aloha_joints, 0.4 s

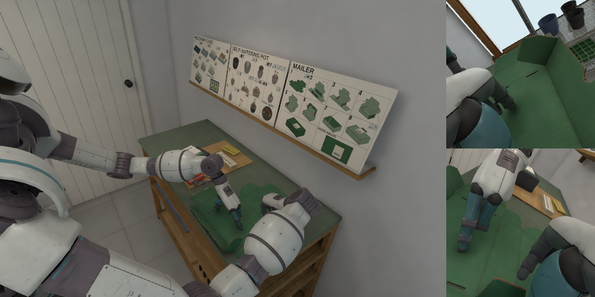R joints 55 27 -21 74 75 -86 -68, 762 -214 60, 3 11 -99, 14 98 11, 20, tips 22 28 153, 23 83 155, 9 54 93. L joints 55 19 -50 91 60 -70 -33, 648 -88 18, 1 -1 -100, -17 98 -1, 84, tips 21 15 150, 22 -125 154, 9 -55 93. Torso joints 516. Base. Camera 220 -685 866, 47 69 -55, 83 -56 -1
[0.957, 0.332, -0.869, 1.595, 1.041, -1.219, -0.582, 0.71, 0.021, 0.015, 0.150, 0.022, -0.125, 0.154, 0.009, -0.055, 0.093, 0.953, 0.473, -0.371, 1.290, 1.314, -1.500, -1.187, 0.17, 0.022, 0.028, 0.153, 0.023, 0.083, 0.155, 0.009, 0.054, 0.093, 0.516, 0.000, 0.000, 0.000]

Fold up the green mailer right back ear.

[0.952, 0.330, -0.876, 1.575, 1.042, -1.213, -0.601, 0.59, 0.020, 0.008, 0.151, 0.024, -0.112, 0.157, 0.008, -0.054, 0.094, 0.979, 0.477, -0.407, 1.279, 1.283, -1.527, -1.198, 0.07, 0.022, 0.036, 0.153, 0.025, 0.072, 0.155, 0.009, 0.054, 0.093, 0.515, 0.000, 0.000, 0.000]
